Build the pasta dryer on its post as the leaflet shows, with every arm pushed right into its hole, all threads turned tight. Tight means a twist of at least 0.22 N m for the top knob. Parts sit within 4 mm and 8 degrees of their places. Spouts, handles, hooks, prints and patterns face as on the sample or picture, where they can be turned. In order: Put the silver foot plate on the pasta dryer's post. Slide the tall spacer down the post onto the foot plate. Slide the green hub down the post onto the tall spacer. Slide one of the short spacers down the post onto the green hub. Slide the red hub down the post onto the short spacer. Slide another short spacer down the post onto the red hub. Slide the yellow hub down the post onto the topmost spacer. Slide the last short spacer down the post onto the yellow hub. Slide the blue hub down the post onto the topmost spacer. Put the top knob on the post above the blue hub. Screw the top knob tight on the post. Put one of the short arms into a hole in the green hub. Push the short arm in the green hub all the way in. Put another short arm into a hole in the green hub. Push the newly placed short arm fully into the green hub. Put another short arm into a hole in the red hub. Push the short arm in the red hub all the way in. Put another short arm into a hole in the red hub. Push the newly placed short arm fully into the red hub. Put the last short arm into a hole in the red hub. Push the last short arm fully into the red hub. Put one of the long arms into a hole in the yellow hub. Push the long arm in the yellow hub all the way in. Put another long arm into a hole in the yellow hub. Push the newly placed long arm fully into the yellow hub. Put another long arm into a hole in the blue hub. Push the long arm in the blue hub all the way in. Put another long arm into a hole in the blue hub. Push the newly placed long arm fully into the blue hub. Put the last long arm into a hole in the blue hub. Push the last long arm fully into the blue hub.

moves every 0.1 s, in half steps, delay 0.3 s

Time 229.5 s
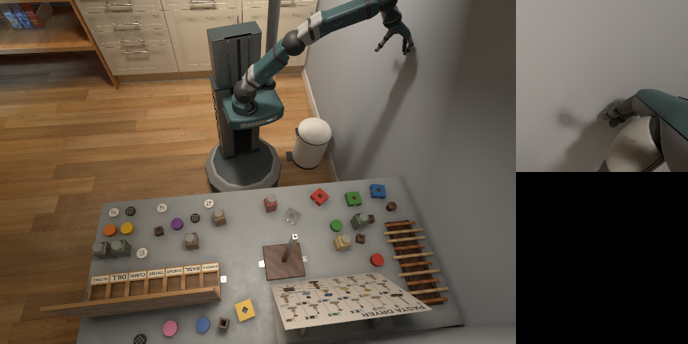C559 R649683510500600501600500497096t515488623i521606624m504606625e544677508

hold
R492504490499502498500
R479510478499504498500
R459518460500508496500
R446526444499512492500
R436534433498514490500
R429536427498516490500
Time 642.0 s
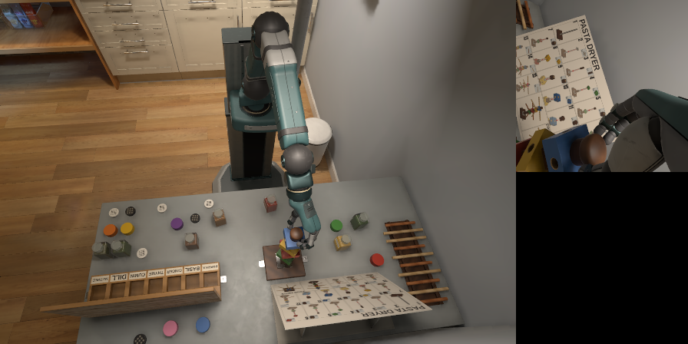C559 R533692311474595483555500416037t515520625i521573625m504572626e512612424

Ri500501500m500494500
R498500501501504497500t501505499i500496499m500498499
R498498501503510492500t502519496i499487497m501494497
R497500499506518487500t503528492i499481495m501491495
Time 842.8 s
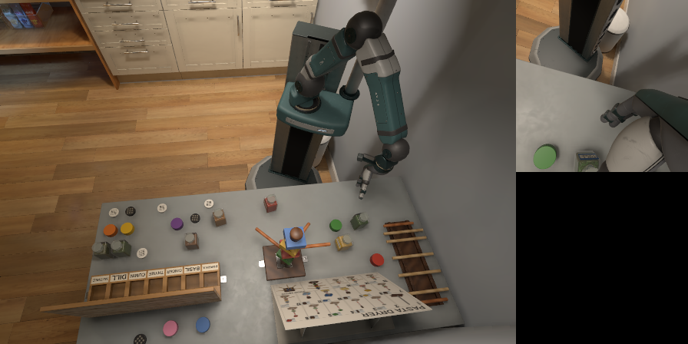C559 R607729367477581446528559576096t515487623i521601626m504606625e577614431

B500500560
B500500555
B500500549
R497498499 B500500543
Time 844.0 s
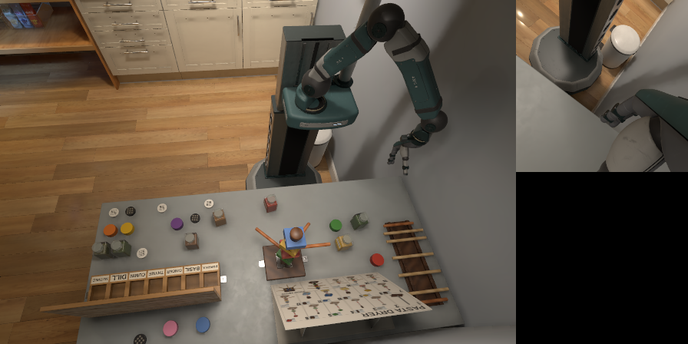C559 R646729392500581441497559581096t515487623i521601626m504606625e595614441

B533500499
B523500499
hold
hold
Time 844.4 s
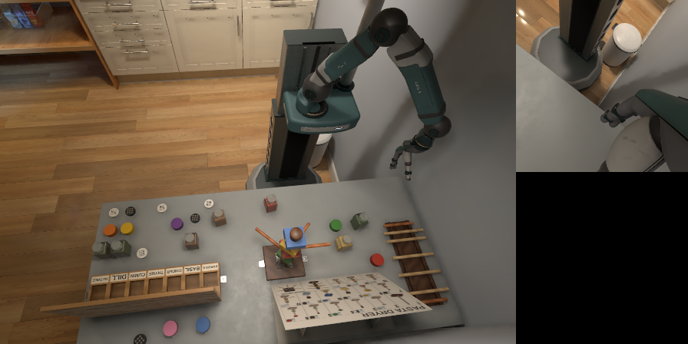C559 R647729384500581441497559581096t515487623i521601626m504606625e596614435

hold
hold
hold
hold
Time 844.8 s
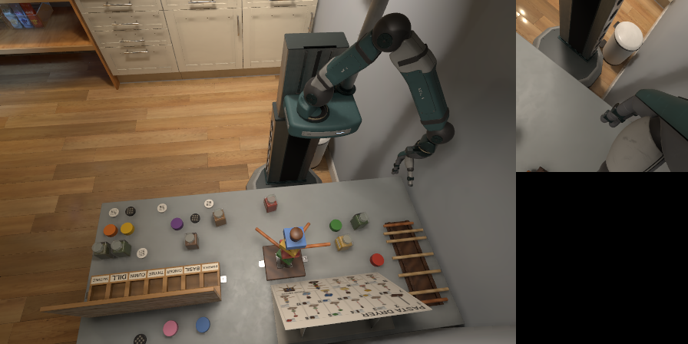C559 R647729380500581441497559581096t515487623i521601626m504606625e597614429

hold
hold
hold
hold
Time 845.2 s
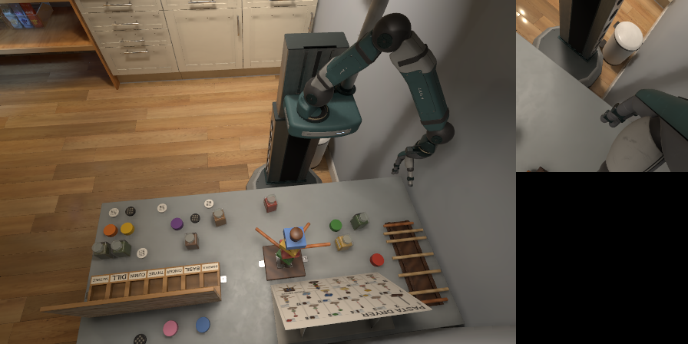C559 R647729380500581441497559581096t515487623i521601626m504606625e596614429

R503514492t500510502i500498500m500494500
R506532483499498498500t500516502i500491500m500488500
R511550472499496498500t500515501m500488500
R514562465499494498500t500511500m500488500
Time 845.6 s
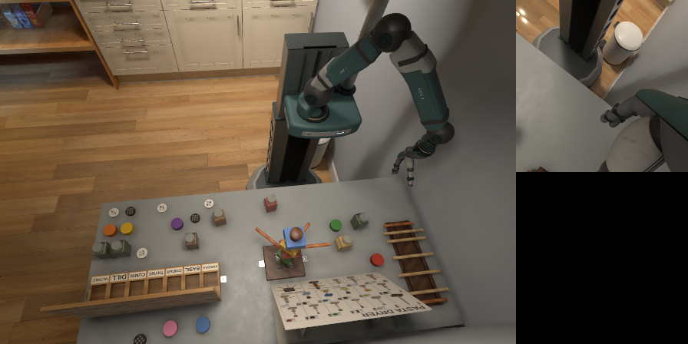C559 R647729380500581441497559581096t515488623i521601626m504606625e597614429

R516574459499494498500t499509499i500494499m500488500
R519582454499492496500t499512500i500491500m500488500
R519584454497492497500t500512500i500490500m500488500
R519582454497492497500t500511500i500490500m500488500
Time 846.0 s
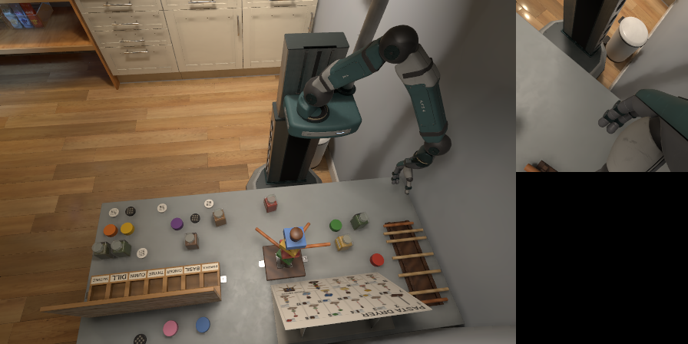C559 R650740374502580441495559580071t516505625i521592626m504591625e602618423

R516574459499492498500t500509500i500489500m500488500
R514566465499494498500t500509500i500488500m500488500
R511550472497496499500t500509500i500487500m500489500
R508534482497496499500t500505500i500493500m500495500
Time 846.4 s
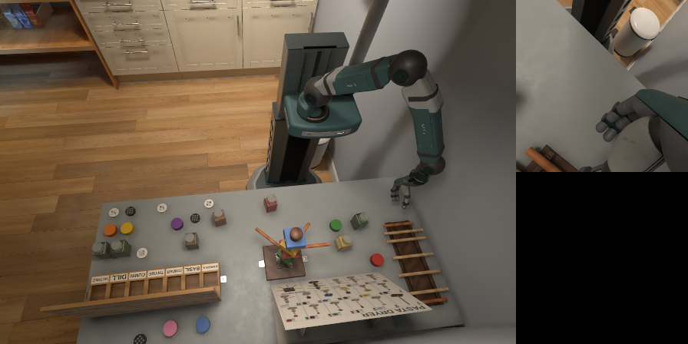C559 R654757364506580440492560579044t515518625i521579626m504576625e611630413

R503516492t500504500i500493500m500496500
R501504497t500501499i500497499
Rt501506498i500494498m500497499
R500500500500500500500t500502499i500498499m500499499
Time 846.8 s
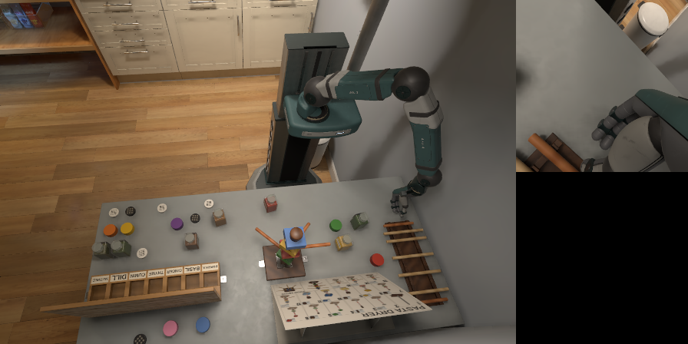C559 R656766359509579440490561579024t515527625i521567626m504565626e616638406

R499500498t501506499i500496499m500498499
R498502488503504501500t501509498i500494499m500497499
R495506476504510505500t501510497i500493498
R494510468507512506500t499496502i500504502m500502501
R495512465507512506500i500507502
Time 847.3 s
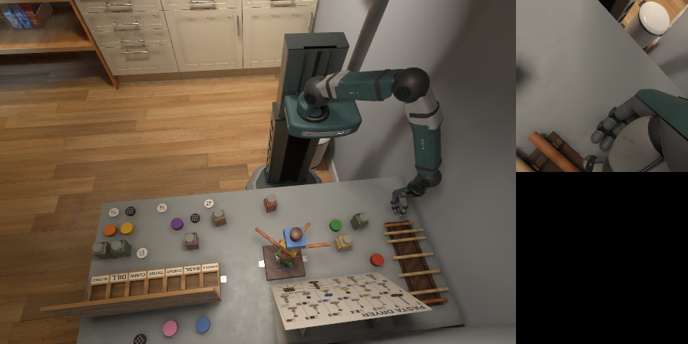C559 R656767359509579440490561579015t515531623i521561624m504562625e616639406

R496516472503508503500
R494518479501506502500
R494520483500504500500t500499500
R494520485500504500500
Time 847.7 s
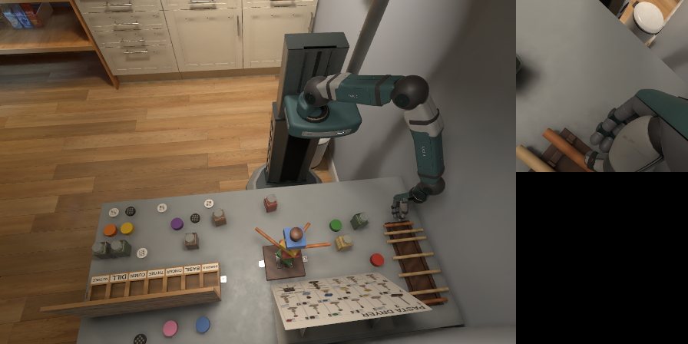C559 R655768353502582442493558581013t515533624i521561625m504562625e617644402

hold
R499504496
hold
Rm499502501
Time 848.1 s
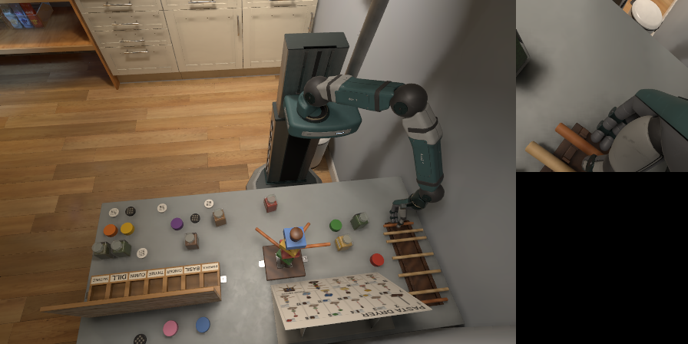C559 R654772349499582443496557582017t515531625i521563625m504562625e617648399

Rt500506500i500496501m500497501
Rm500496501
Rt500506500i500495500m500496500
Rt500501500i500493500m500500499
Rt501505498i500496498m500498499
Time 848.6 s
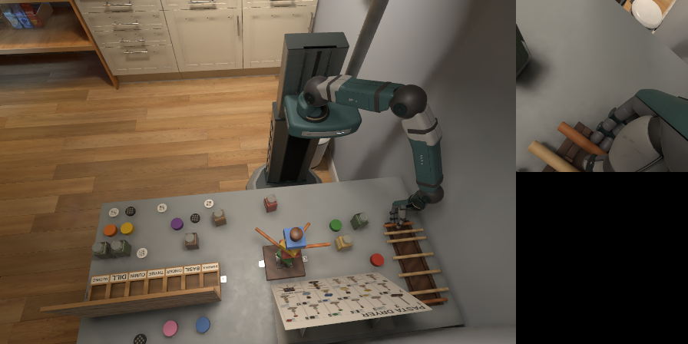C559 R653773349499582443496557582012t515533625i521560626m504560625e617648398

Rt501512496i500492497m500496499
Rt502520493i499489495m500494498
Rt502520493i499488495m500494498
hold
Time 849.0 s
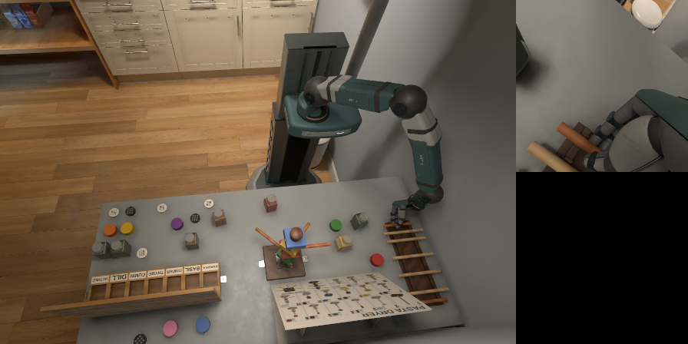C559 R653773349499582443496557582009t515534625i521557627m504559625e617648398

hold
R500480500
R498460501500502500500
R489450498500512500500
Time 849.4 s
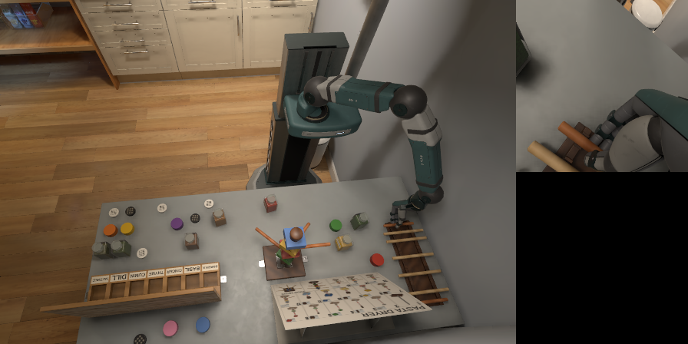C559 R653773349499582443496557582007t515536624i521557625m504558625e617648398

R478454498500524500500
R470462494498534501500
R467468493498538501500
R466472494498540501500
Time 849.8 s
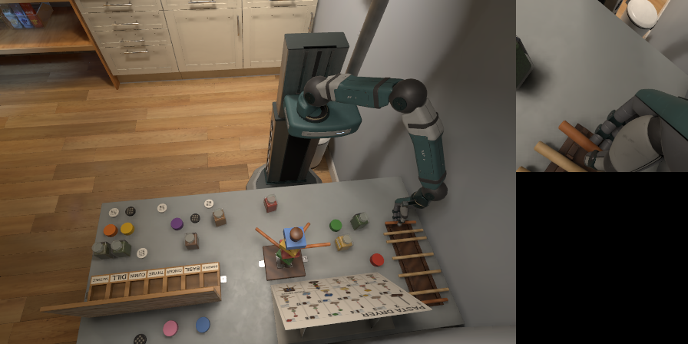C559 R652765349496582443500558582007t515536624i521557625m504558625e615644400

R466472494498540501500
R466474494498540501500
R466474494501540502500
R465472492501540502500
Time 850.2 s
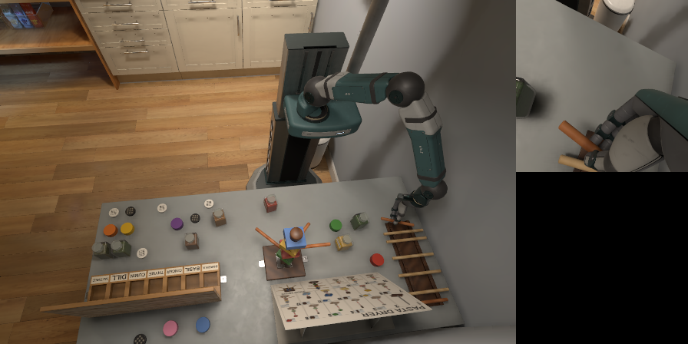C559 R645759348480581445522559578007t515536624i521557625m504558625e611639401

R465472492498540501500
R466474494498538501500
R465474492498538501500
R467474491498540501500
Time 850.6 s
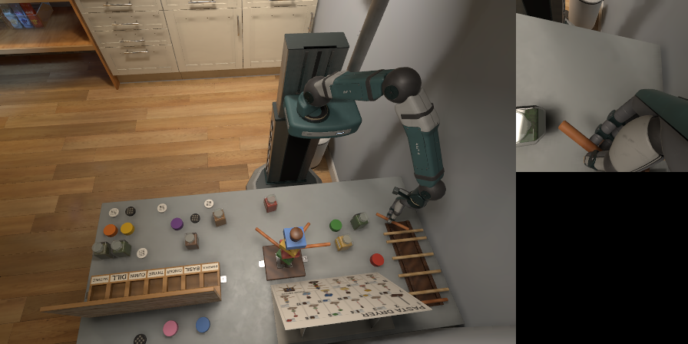C559 R638754347467581451540559570007t515536624i521557625m504558625e606635401

R465472492498540501500
R466472494498540501500
R465474492498540501500
R467476491500540500500
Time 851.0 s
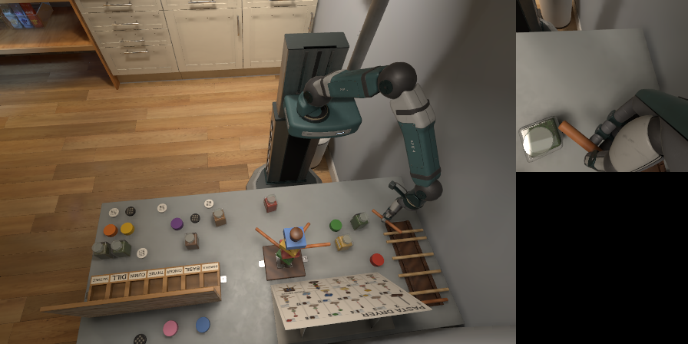C559 R629748345453580463560560553007t515536624i521557625m504558625e601631401

R467474491500540500500
R467474491498540501500
R465474492498538501500
R465474492500538500500
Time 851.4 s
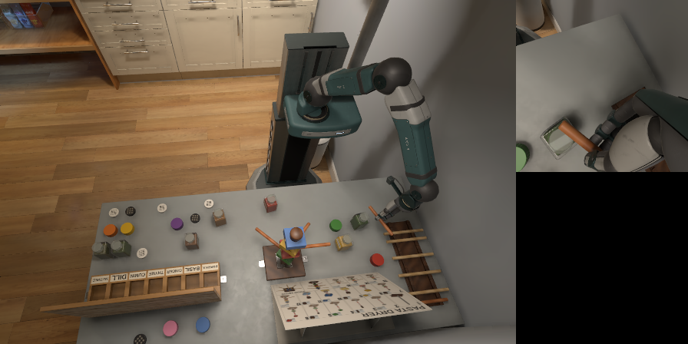C559 R622743344444580477572560534007t515536624i521557625m504558625e596628402

R465474492500540500500
R465476492498540501500
R465474492498540501500
R465474492500540500500
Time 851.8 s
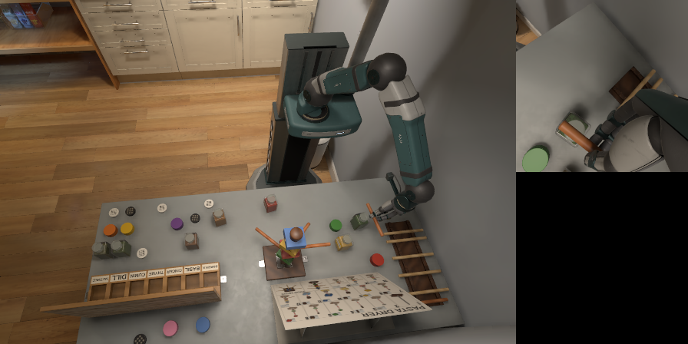C559 R614737343440579493579561512007t515536624i521557625m504558625e592625403

R465476492500540500500
R464476490498538501500
R465476492500538500500
R465474492500540500500
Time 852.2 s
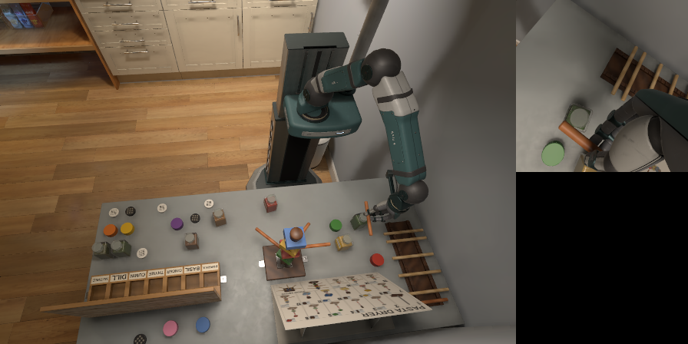C559 R607732342440579510579561489007t515536624i521557625m504558625e587623403

R465474492498540501500
R465476492498540501500
R465476492500538500500t501519493m501493497
R465476492500538500500
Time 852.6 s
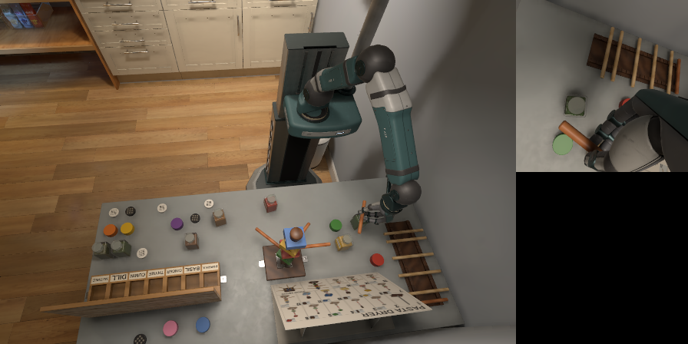C559 R600727341445580526572561467007t515536624i521557625m504558625e582621404

R463476493498540501500
R463476493498540501500
R463474493500540500500
R463474493500538500500
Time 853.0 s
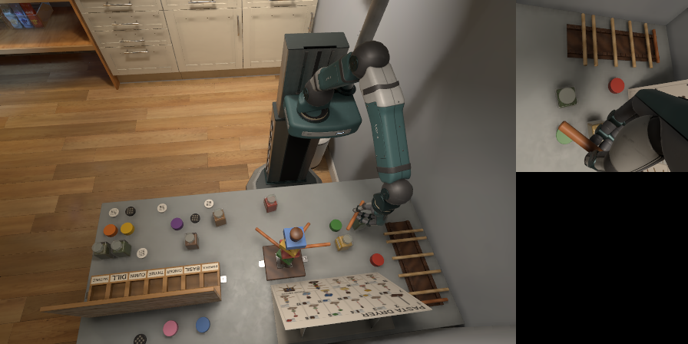C559 R593722340454580539560560448007t515536624i521557625m505558625e578619406

R463476493500538500500
R464476495500540500500
R464476495498540501500
R464476495498540501500
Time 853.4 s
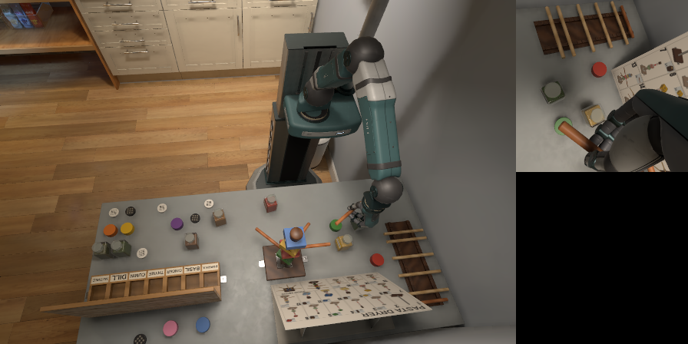C559 R586717339467580550543560433007t515536624i521557625m505558625e574617408

R462476495500540500500
R461474494500538500500
R461476494498538501500
R464476495498540501500
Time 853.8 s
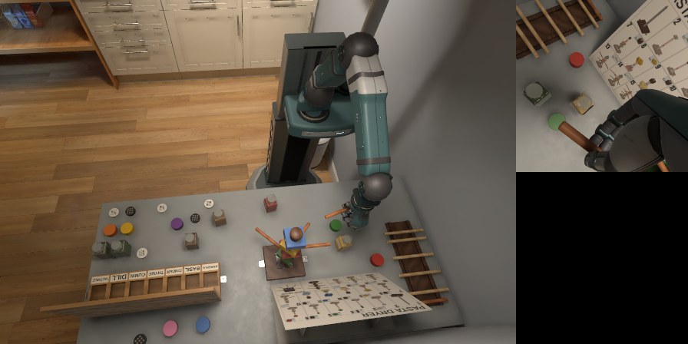C559 R579712338483581557522559423007t515536624i521557625m505558625e570616410

R464476497500540500500
R462474495500540500500
R462476495500538500500
R462476495498538501500
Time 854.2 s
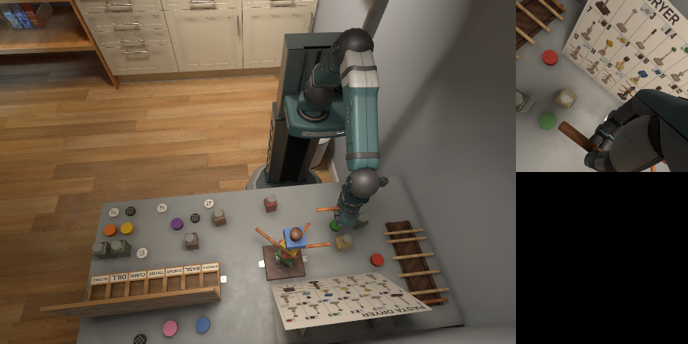C559 R572707337500581559500559419007t515536624i521557625m505558625e567614412

R463476497498540501500
R463474497500540500500t503519493
R461474498500538500500
R463476497500538500500
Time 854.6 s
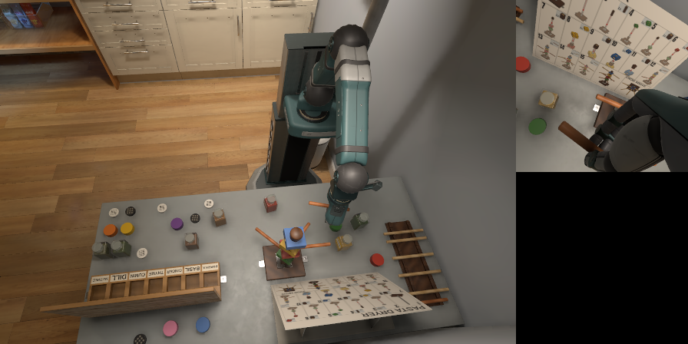C559 R565702336517581556478558422007t515536624i521557625m505558625e564613414

R463476497498540501500
R463474497498540501500
R461474498500540500500
R461474500500538500500
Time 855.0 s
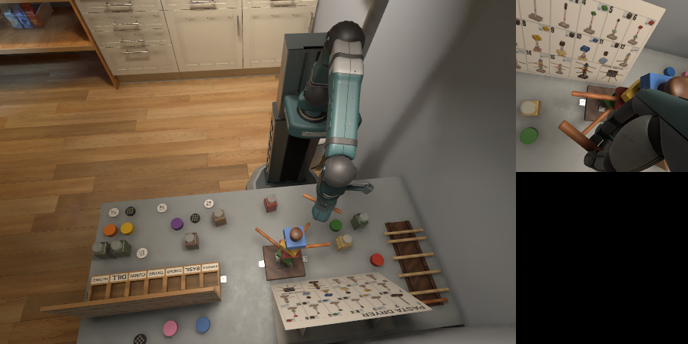C559 R558697335532581549457558431007t515536624i521557625m505558625e561612416

R465478498500536500500
R478484498498524501500
R491494499
hold
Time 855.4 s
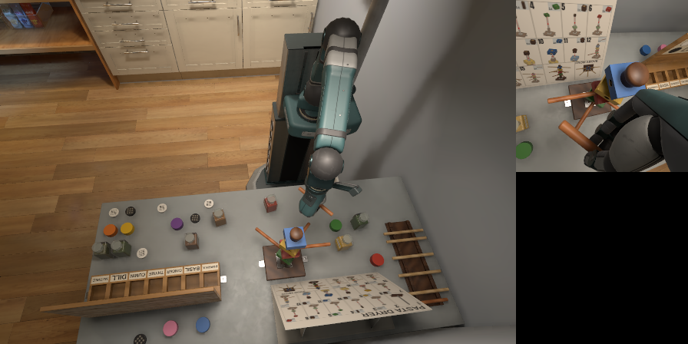C559 R551692334545581537440558445007t515536624i521557625m505558625e559611418

hold
R485490499500516500500
R470480499500532500500
R461474500499538498500
